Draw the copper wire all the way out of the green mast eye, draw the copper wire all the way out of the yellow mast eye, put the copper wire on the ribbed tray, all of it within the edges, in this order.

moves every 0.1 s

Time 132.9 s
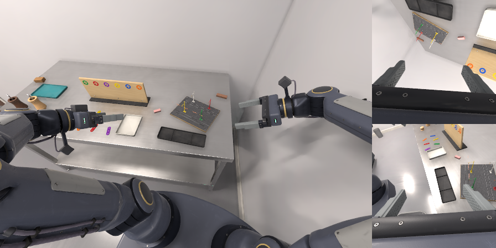C552 R545603344418551524534511594110e588539259 L430604344557555561418540541110e442531258

R500499499 L500499499
L502501501501501501500
L505503504502504503492
L510507510502507507500
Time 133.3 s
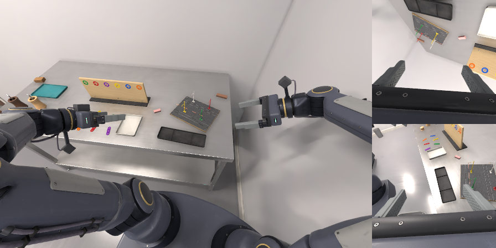C552 R545602344417551524534511594110e588539259 L431604345557556560418538543110e441531259

L515510515503510510485
L518512519504512512500
L519513520505513513486
L519513520505512513500
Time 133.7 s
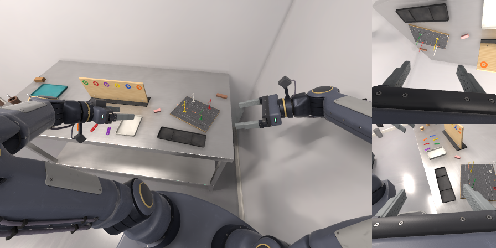C552 R545602344418551524534511593110e588539259 L439610354557563553422520560090e437531263

L519513520506512513494
L519513520506513513500
L519513521505513513493
L518513521505513513500
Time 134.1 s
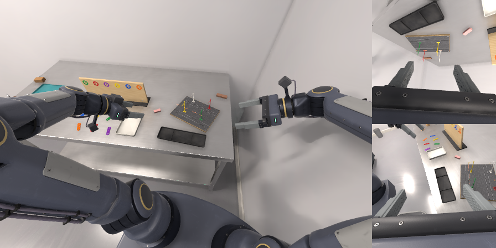C552 R545602344418551524534511593110e588539259 L447616363554570548433501574077e433532270

L519513521505513513494
L518513520505513513500
L518512520505512513494
L518512521505512513500
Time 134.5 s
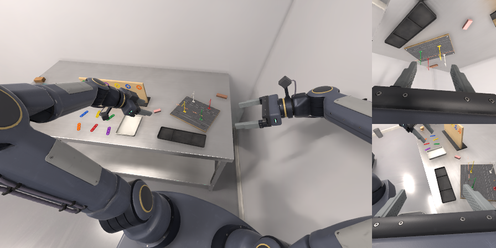C552 R545602344418551524534511593110e588539259 L455622372548576543449484585065e430533280

L518512521505513513494
L518513521505513513500
L518513521505513513494
L518513521505512513500
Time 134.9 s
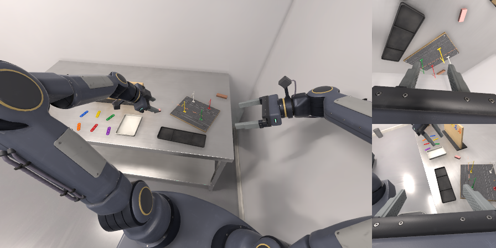C552 R545602344418551524534511593110e588539259 L462628381541582539471471591053e430536291

L518512521505513512494
L518512521505513513500
L518512521505513513494
L518513521505513513500
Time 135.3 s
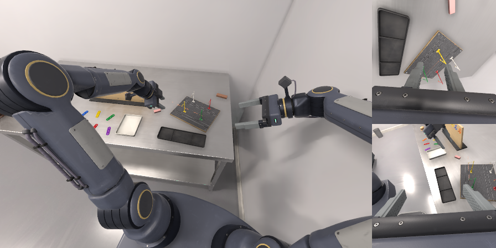C552 R545602344418551524534511593110e588539259 L470633390533586538494461592041e432539303

L517513522506513513500
L517514522506513513500
L517514521505512513500
L516515521505512513500
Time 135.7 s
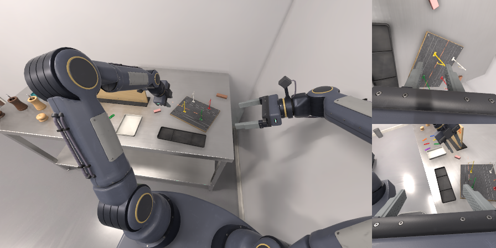C552 R545602344418551524534511593110e588539259 L477639400524589539519456588041e440543314

L515516521505513513500
L513517520505513513500
L511518518505512512500
L508516514504510510500
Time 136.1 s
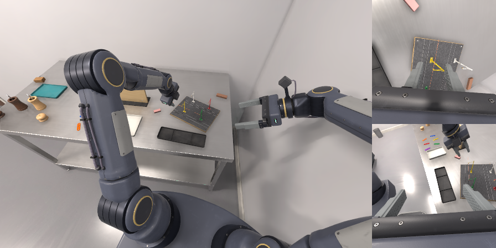C552 R545602344418551524534511593110e588539259 L482647408515590542543456579041e449547324

L504513509503507507500
L501508504502504504500
hold
hold
hold
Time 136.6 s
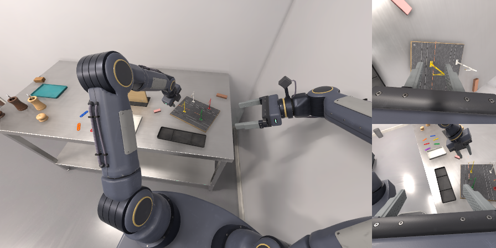C552 R545602343417551524534511593110e588539259 L483650410513590543549457576041e452550327

hold
hold
hold
L500498498
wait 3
L500505502500500500491
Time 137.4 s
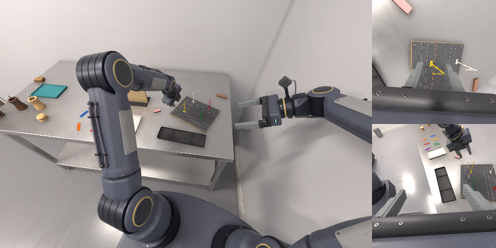C552 R545602344417551524534511594110e588539259 L483650410513589543549457576041e452549327

L501510505500500500481
L501514507
L502514507
L502514506
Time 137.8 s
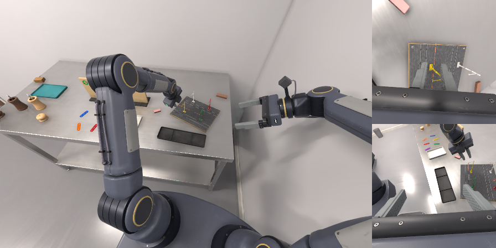C552 R545602344417551524534511593110e588539259 L484656413513590543549457576022e454553331

L501511505
L500509504
L501507503
L501504501
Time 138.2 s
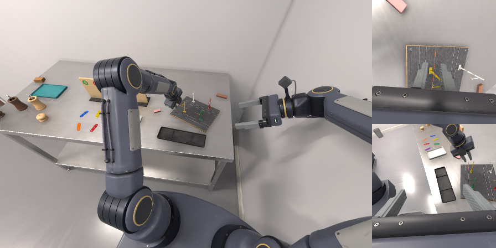C552 R545602343417551524534511593110e588539258 L484660415513590543549457576022e455556334

hold
hold
L500499499500500500478
hold
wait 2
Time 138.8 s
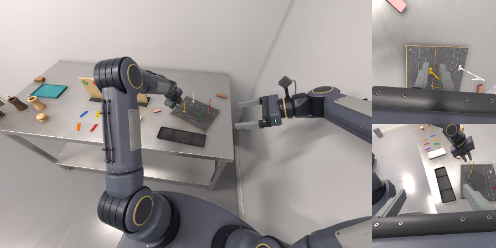C552 R545602343417551524534511593110e588539258 L484660415513590543549457576011e455556334

hold
hold
hold
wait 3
L496499502501500500500
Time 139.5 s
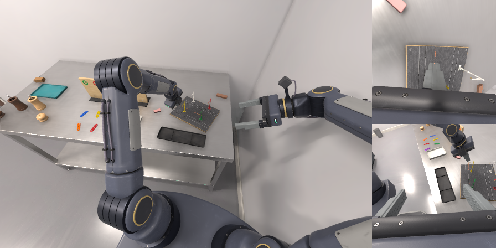C552 R545602343417551524534511593110e588539259 L484660415513590543549457576000e455556334

L491499505
L485499509
L481499511
L477500513
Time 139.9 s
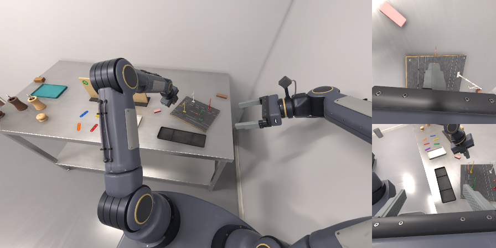C552 R545602343417551524534511593110e588539258 L478660419513589543549457576000e451558335

L476499514
L475499515e481512507
L476499515e482512506
L475499515e483513506
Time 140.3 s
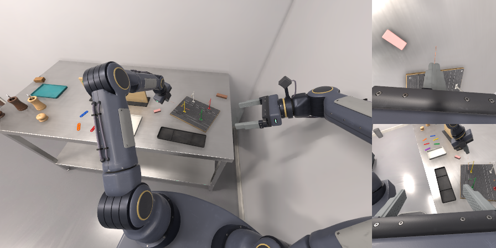C552 R545602343417551524534511593110e588539258 L469660425512589543549457576000e444562338

L476499514
L476499514
L476499514
L478499514
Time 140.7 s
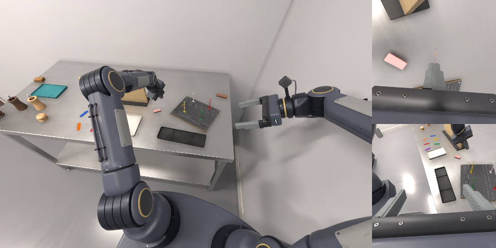C552 R545602343417551524534511593110e588539258 L459660431513589543549457576000e438567340

L480499512
L486499509
L489498505
L496499502
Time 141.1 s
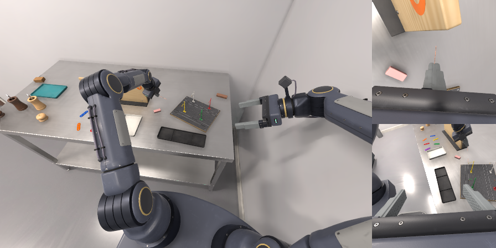C552 R545602343418551524534511593110e588539258 L452660436513589543549457576000e435571341

hold
hold
hold
L496497492500499500500
L493494483499497500500
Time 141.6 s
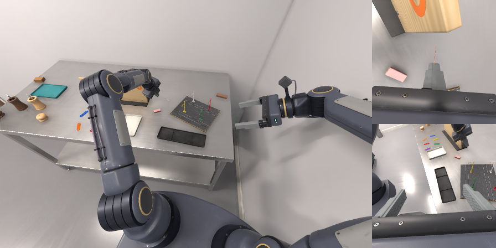C552 R545602343417551524534511593110e588539258 L451660435512589543548457576000e435570341

L492492468499495501500
L496493457499494501500
L504496449498493501500
L513500448497493501500
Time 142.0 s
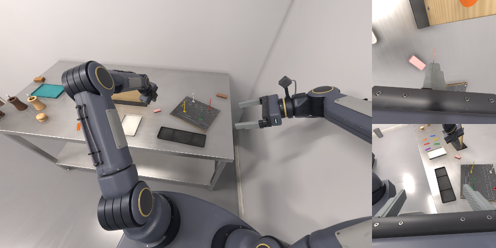C552 R545602343417551524534511594110e588539258 L449658422509590543543458580000e436558332

L520503450497493501500
L524504450498492501500
L526505450498492501500
L526506451498493501500
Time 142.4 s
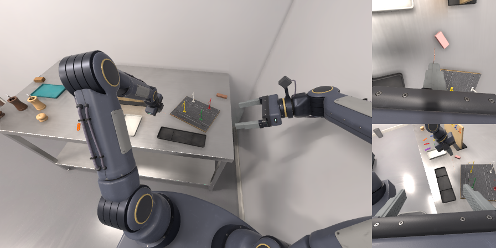C552 R545602344417551524534511594110e588539259 L458659401503591541535461585000e447547323

L524507455498493501500
L522508458498493501500
L521510460498494501500
L520512463498494500500
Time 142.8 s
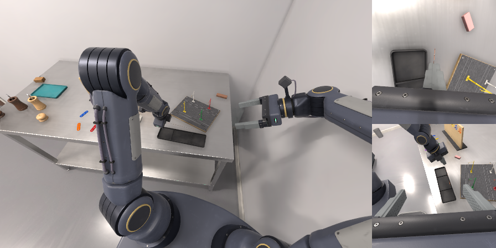C552 R545602344417551524534511594110e588539259 L467662383498592538527463589000e463542318

L515510471498495500500
L509507481499497501500
L504503490
hold
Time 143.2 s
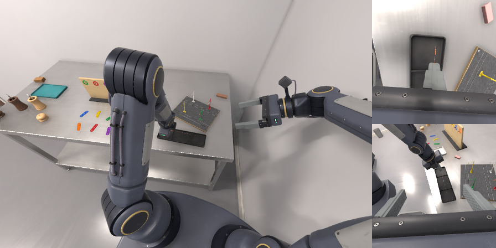C552 R545602344417551524534511594110e588539259 L473666372495593537522465591000e473542315

hold
hold
hold
hold
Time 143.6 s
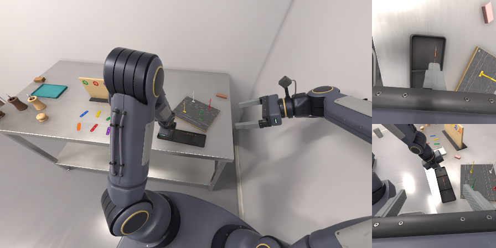C552 R545602344417551524534511593110e588539259 L473666372495593536522465591000e473542315

L500505499498500500500
L500511499496500500500
L500513499496500500500
L500512499497500500500
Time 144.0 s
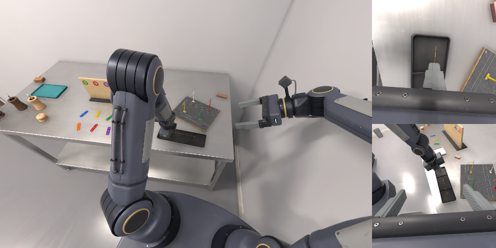C552 R545602344417551524534511593110e588539259 L473671372495595532522470593000e473544318

L500510499
L499509499
L500508499
L500506500
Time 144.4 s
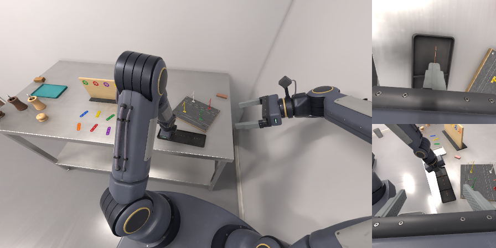C552 R545602344417551524534511593110e588539259 L473675372495595531522471593000e474547322

L500504499
L499501499
hold
hold
L500499499500500500513
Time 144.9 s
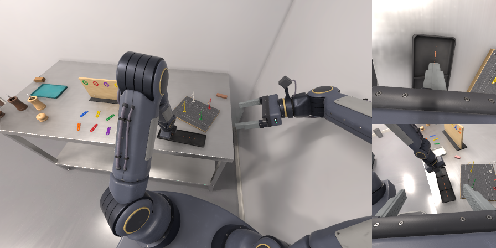C552 R545602344417551524534511593110e588539259 L473675372495595531522471593000e475548323

hold
hold
hold
hold
hold
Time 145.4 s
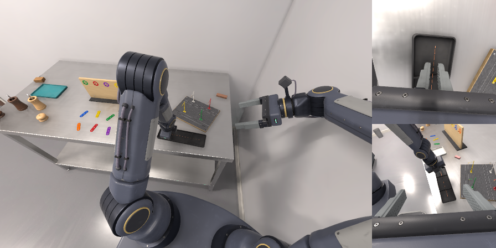C552 R545602344417551524534511593110e588539259 L473675372495595531522471593013e475548322

L500498499
L500492499
L499485499500500500506
L499476498501500500500e486485485
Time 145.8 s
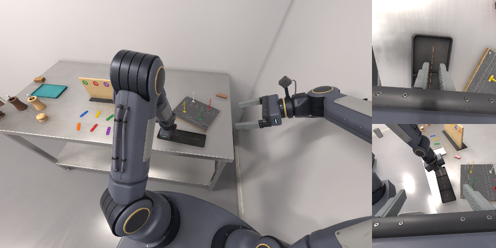C552 R545602344417551524534511594110e588539259 L473671372495595531522471593019e473546320

L500470497502500500519e483482479
L501464496503500500500e483480472
L501463494503500499512e483481469
L500469495502500499500e486485474
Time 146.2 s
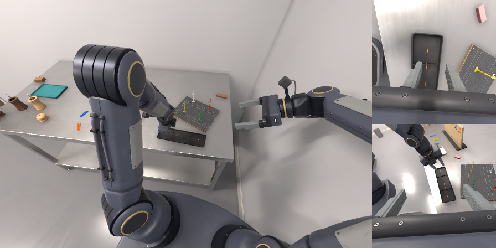C552 R545603344417551524534511594110e588539259 L473659371495594534522467592045e466538309

L500480496502500500500e490491483
L500490499e496497492
L500496499e499499498
Le500500501
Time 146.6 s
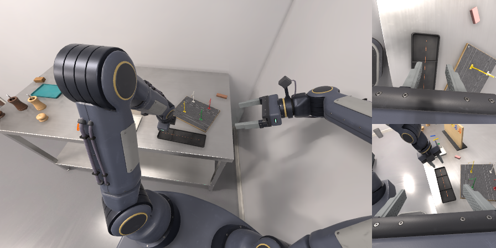C552 R545602344417551524534511594110e588539259 L474653370495593536522466591045e463535304

hold
hold
hold
hold
